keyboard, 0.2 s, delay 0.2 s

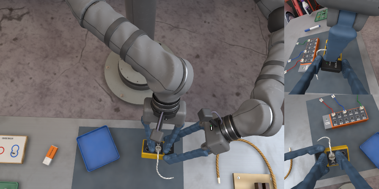R 44 706 118, -4 90 -44, -100 0 10, 21. L 76 724 112, -79 58 -20, 9 44 89, 48. Camera 843, 0 93 36, 100 0 0

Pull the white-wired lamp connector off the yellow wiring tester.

R> a1 x21 L> x10
